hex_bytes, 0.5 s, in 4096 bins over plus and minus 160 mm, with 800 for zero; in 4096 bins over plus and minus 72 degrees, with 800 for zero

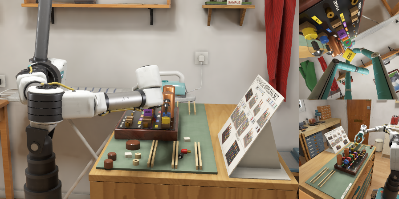R 0 332 1545, 1 36 93, -52 -80 31, 53, tips 0 54 154, 21 7 204, -22 7 205. Base. Camera 527, 0 23 97, 100 -1 0

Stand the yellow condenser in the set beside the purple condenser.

94B51E91B73B7A5AB4C77800800800800800800800800800800800800
